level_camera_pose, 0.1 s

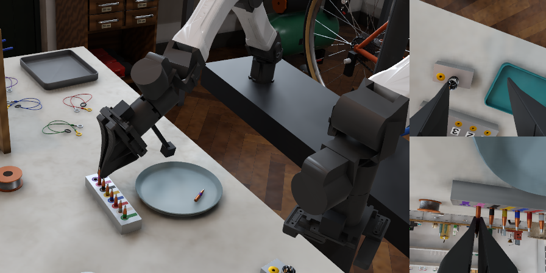R -122 639 889, -66 56 -51, 61 1 -79, 5. L 265 572 670, 2 100 6, 87 2 -50, 75. Camera 686, 6 52 85, 99 -11 0
R469660472434556449561501421005 L566643418502600506587502450075

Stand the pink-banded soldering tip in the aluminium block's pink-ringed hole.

R470661472434556450561501421000
